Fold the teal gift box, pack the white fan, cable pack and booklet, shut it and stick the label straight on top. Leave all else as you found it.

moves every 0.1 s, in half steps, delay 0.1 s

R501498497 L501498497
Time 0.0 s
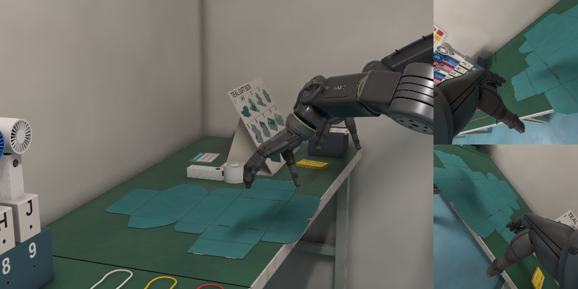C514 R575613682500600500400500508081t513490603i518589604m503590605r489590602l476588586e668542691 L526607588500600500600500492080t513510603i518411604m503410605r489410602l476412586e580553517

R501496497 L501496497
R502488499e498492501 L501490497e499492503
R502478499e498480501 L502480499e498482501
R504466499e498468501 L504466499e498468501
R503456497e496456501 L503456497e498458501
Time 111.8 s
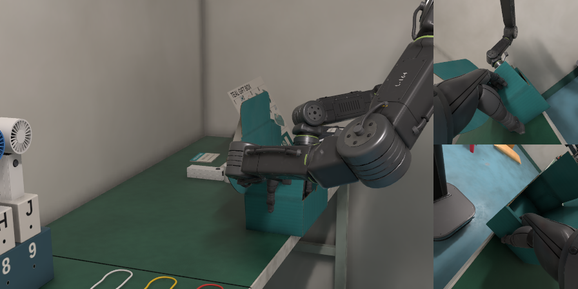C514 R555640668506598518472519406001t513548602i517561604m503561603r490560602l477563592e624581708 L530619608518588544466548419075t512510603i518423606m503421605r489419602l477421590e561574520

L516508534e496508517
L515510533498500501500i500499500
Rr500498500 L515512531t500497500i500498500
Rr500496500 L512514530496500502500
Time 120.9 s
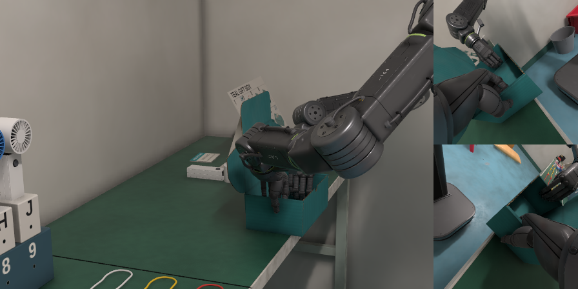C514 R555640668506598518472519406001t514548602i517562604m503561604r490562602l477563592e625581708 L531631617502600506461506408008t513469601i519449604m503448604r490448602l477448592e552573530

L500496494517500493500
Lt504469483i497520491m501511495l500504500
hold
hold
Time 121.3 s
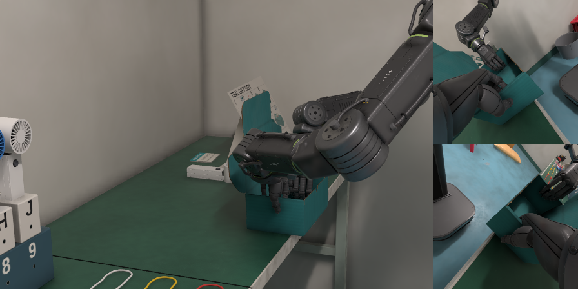C514 R555640668506598518472519406001t513548602i517562604m503561604r490561601l477563592e625581708 L531631616506599514461515409006t513468601i519450604m504449604r490449602l477449592e554574529

hold
Lt504471483i497518492m500509497l501504499
hold
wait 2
L503508501t503472484i497517492
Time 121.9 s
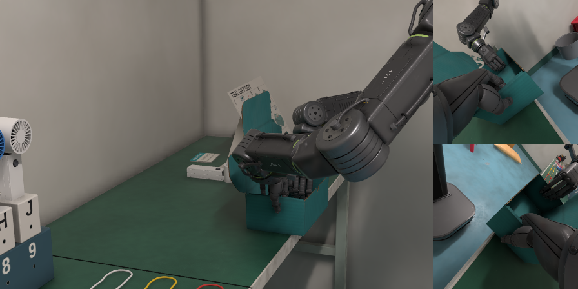C514 R555641668506598518472519406001t514548602i517562604m503561604r490561601l477563592e625581708 L531631616506599514461515409000t514466602i520453604m504453604r490451601l477451592e554574528

L502516499498500501500t502476487i497515493m500507497
L502524499496500502500t502478489i498513494m500506498r499501500
L501530502494500502500t502480490r499500500e496504510
L500538500494500502500t502481492i498512495m500505498
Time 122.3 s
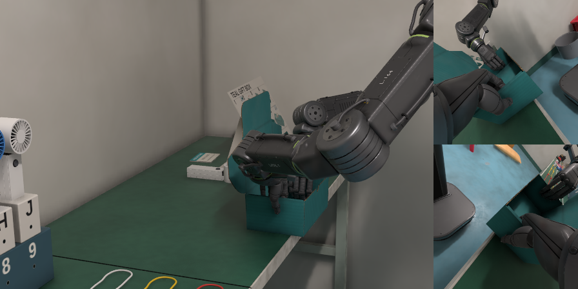C514 R555640668505598518472519406001t514548602i517562604m503561604r490561601l477563592e625581708 L531632616505599513461515409001t513466602i518453604m503452604r490451601l476451592e554574529

L500544500494500502500t503483492i499511496r500501500l501502499
L500548500t503483493i500510496
L502544499t502484493m501504498
L502540499499498498500l500501500
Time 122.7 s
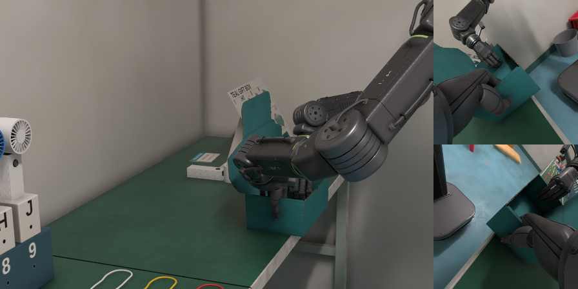C514 R555641668505598518472519406001t513548602i517562604m503561604r490561601l477563592e624581708 L531635616504599512460512409001t513466602i517453604m503452604r489451601l477451591e554574530

L502538499503498497500
L501536497
L501534497506500498500
Lt502485494i500509496
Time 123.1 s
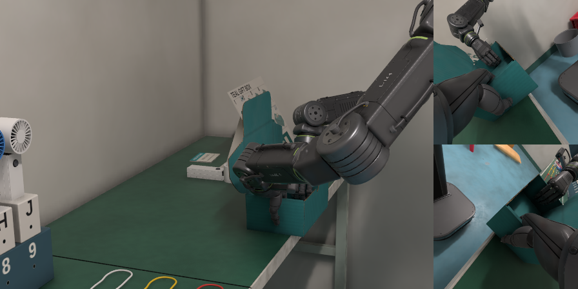C514 R555640668505598518472519406001t513548602i517562604m503561604r490561601l477563592e625581708 L531638616505599513461514409001t513466601i517453604m504452604r489451601l477451592e555576531

hold
hold
hold
hold
R498506494490506502500 L505512502488498503500t502486494
